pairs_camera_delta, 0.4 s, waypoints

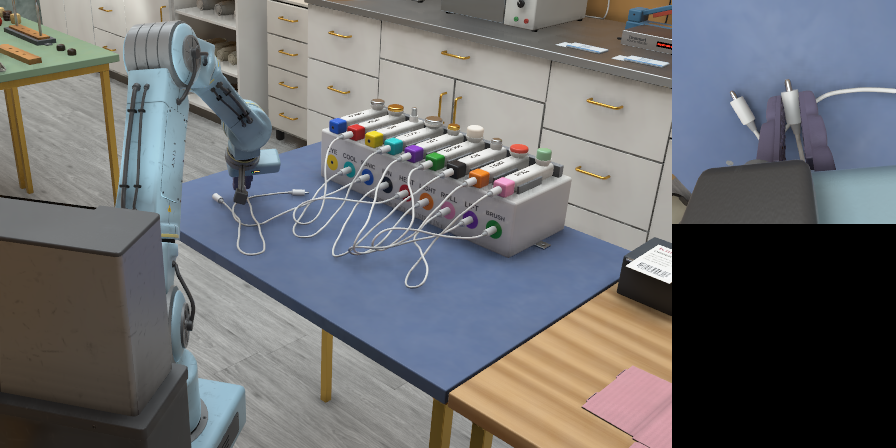R -204 -84 1688, -17 54 83, 95 -12 28, 12. Camera 706, 2 -90 -44

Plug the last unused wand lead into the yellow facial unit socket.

position x=+50 y=-21 z=+20 rotation rx=-3.2 ry=+23.6 rz=+0.3 grip=-12
